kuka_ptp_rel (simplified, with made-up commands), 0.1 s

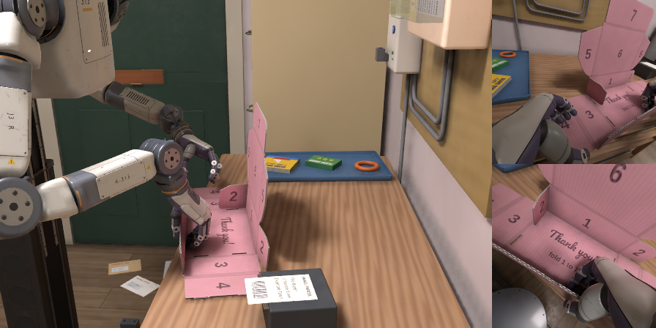R joints 3 31 -49 117 17 -74 47, 307 -67 792, -36 13 -92, 92 23 -33, 16, tips 15 31 125, 21 63 126, 4 60 124, -12 62 120, -28 65 110. L joints -43 35 3 114 89 -31 -15, 286 224 824, 1 -71 -70, -100 0 -1, 60, tips 15 -9 125, 21 -84 125, 4 -84 125, -13 -85 122, -27 -87 109. Torso joints 796. Base. Camera 565 -1085 1331, -10 94 -34, 99 10 -2

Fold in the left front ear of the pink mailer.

R: PTP_REL {A1 -0.05, A2 0.10, A3 0.04, A4 0.14, A5 0.03, A6 0.01, A7 0.01}
R: GRIP(34.2)
R: SET_thumb({thumb_x 0.7, thumb_y -0.1, thumb_z -0.9})
R: SET_ring({ring_x -1.0, ring_y 1.0, ring_z 0.6})
L: PTP_REL {A1 -2.95, A2 -2.83, A3 0.84, A4 3.40, A5 -10.16, A6 -0.67, A7 4.31}
